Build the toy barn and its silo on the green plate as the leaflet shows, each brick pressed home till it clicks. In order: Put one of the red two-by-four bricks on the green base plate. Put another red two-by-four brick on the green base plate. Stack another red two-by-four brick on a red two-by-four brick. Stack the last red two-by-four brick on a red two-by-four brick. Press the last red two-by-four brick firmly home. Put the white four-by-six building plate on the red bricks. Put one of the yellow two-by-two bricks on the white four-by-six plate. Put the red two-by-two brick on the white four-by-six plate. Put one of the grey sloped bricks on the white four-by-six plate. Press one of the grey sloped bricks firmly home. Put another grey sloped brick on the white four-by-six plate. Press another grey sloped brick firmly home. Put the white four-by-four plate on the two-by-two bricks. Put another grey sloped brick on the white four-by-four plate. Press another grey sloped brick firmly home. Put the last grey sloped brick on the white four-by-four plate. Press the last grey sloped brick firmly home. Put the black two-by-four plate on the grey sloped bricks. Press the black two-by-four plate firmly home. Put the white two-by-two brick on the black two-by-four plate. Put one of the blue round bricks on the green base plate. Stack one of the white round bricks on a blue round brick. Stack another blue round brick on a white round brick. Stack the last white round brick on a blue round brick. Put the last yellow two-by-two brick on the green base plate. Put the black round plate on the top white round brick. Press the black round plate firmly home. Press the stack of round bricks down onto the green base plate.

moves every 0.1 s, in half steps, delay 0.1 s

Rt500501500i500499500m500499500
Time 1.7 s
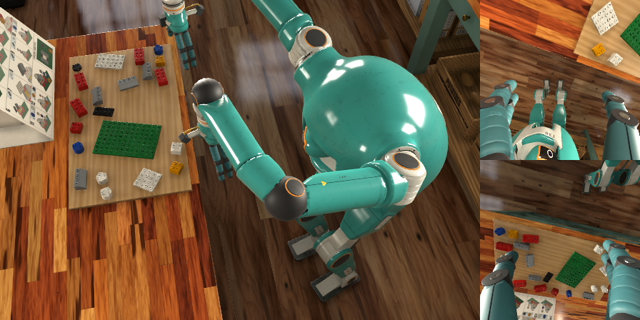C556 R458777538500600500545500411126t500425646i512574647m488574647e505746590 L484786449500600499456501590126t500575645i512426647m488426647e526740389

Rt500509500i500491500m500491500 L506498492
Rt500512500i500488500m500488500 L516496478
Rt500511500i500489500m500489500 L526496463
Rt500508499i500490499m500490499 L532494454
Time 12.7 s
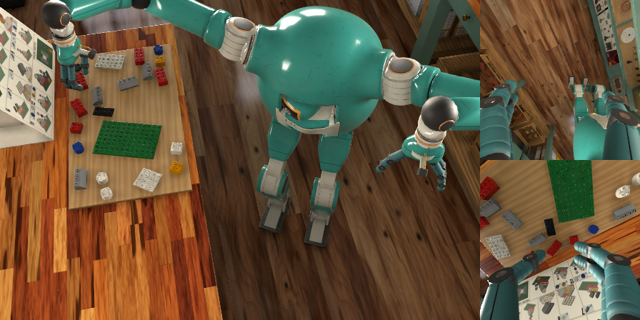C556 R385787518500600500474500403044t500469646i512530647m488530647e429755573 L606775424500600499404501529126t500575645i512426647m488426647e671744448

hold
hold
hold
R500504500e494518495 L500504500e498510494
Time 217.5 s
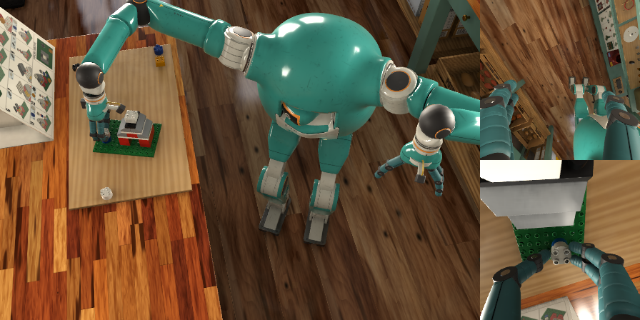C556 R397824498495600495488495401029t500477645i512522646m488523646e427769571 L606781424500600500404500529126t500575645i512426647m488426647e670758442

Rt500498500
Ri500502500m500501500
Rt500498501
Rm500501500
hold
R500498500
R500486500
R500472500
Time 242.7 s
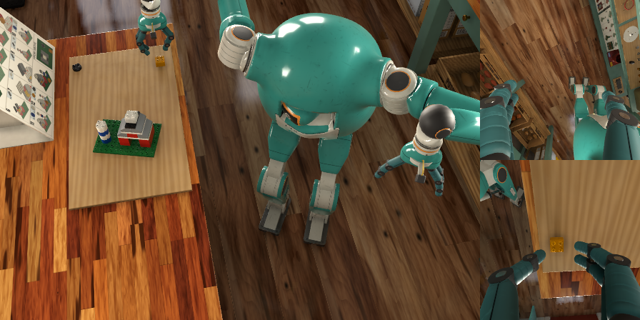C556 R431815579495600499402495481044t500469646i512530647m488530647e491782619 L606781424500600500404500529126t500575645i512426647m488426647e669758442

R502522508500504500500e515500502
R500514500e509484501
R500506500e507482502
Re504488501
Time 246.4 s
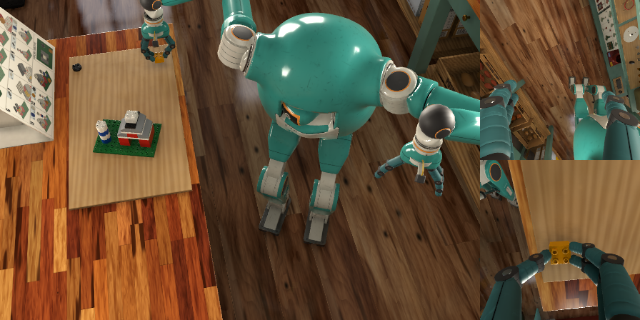C556 R431825580496600499401495484025t500479645i512521646m488521646e497784619 L606781424500600500404500529126t500575645i512426647m488426647e670758442

R481462466500504500500e455478497
R468468439500508500500
R456476411500510500500
R446480393500512500500
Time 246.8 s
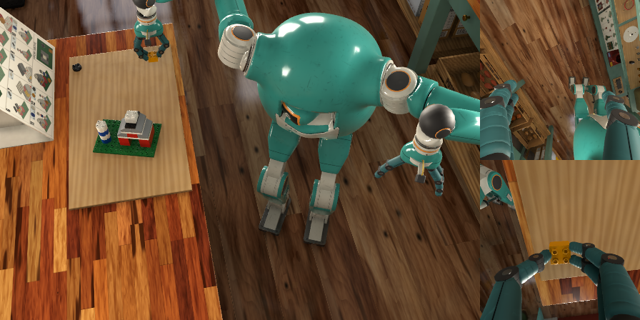C556 R427817571495600500401495489025t500479645i512521646m488521646e488779619 L606781424500600500404500529126t500575645i512426647m488426647e670758442

R443486386500514500500
R443492384500514500500
R443498386500514500500
R443500384498512501500
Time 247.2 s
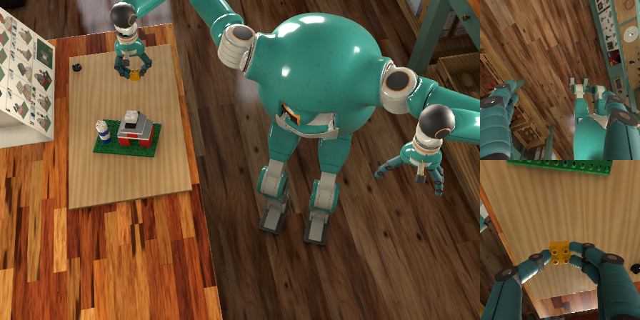C556 R415814547496600501400496498025t500479645i512521646m488521646e462770609 L606781424500600500404500529126t500575645i512426647m488426647e670758442

R443504386498512501500
R447508391498512501500
R454514405501512502500e429508421
R462520424501510502500e446516433
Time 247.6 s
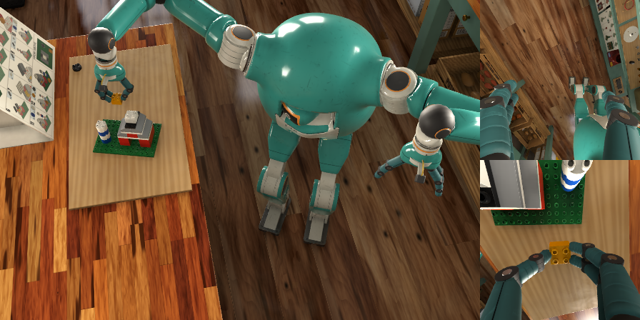C556 R403816523497600500400497508025t500479645i512521646m488521646e440766592 L606781424500600500404500529126t500575645i512426647m488426647e670758442

R474528451
R488532474498502501500
R497530490
R499526498
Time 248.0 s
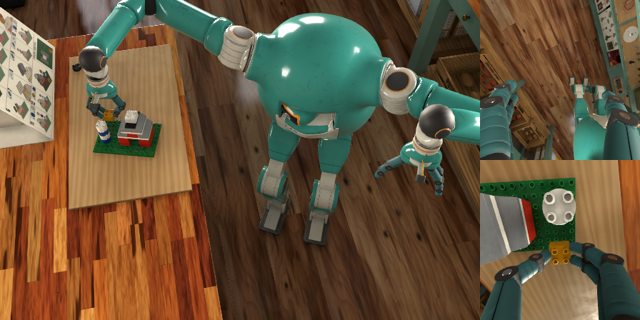C556 R399822513497600501401496511025t500479645i512521646m488521646e432768581 L606781424500600500404500529126t500575645i512426647m488426647e669758442

R500516500
R501508502
hold
R500500500
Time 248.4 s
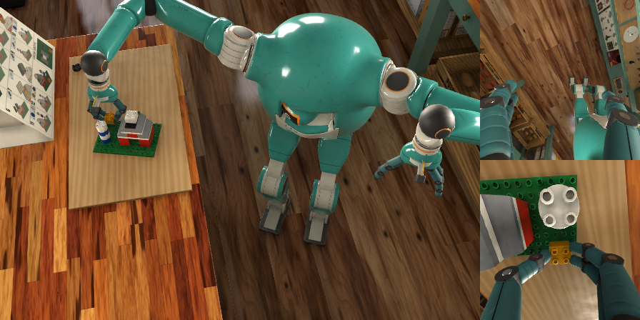C556 R399825513496600501401496511025t500479645i512521646m488521646e432768581 L606781424500600500404500529126t500575645i512426647m488426647e669758442

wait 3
R497506499501500502500
R497512497501498504500
R497516499
R500514500
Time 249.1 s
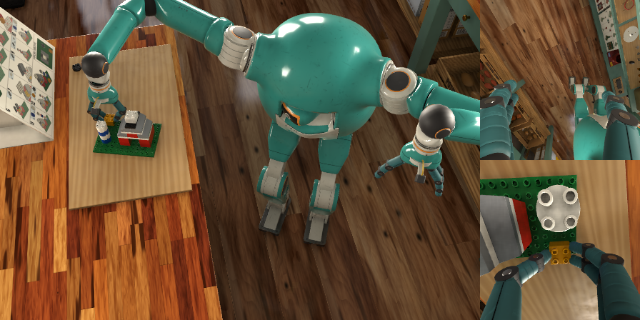C556 R398826513495600501401494511025t500479645i512521646m488521646e432768581 L606781424500600500404500529126t500575645i512426647m488426647e670758442

R500510500
R500506500
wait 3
R500508500
R500512500
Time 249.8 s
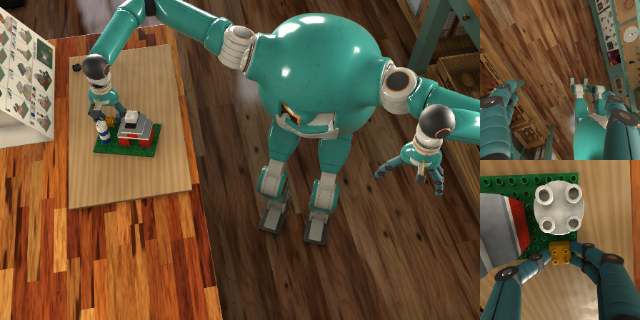C556 R398828513494600501401494510025t500479644i512521646m488521646e432769581 L606781424500600500404500529126t500575645i512426647m488426647e669758442

R500514500
hold
R500510500
R500508500
R500506500
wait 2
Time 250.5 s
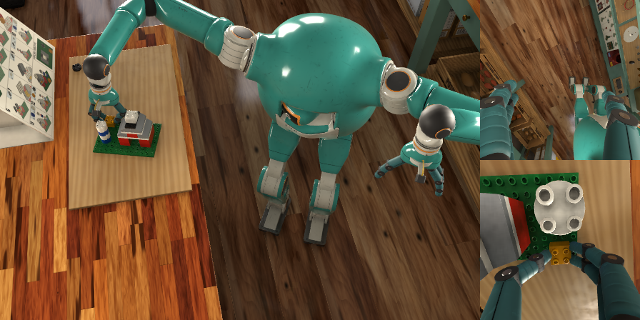C556 R398828513494600501401494510025t500479644i512522646m488522646e432769581 L606781424500600500404500529126t500575645i512426647m488426647e669758442

R500500500
R500494500
R500492500
hold
R501502502
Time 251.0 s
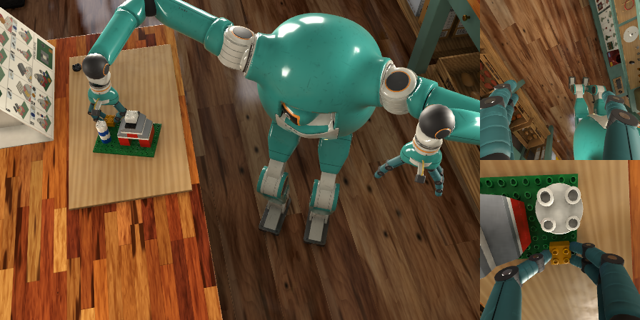C556 R398827513494600501401494510025t500479644i512522646m488522646e432769581 L606781424500600500404500529126t500575645i512426647m488426647e669758442

R501508502
R500508500
hold
R500502500
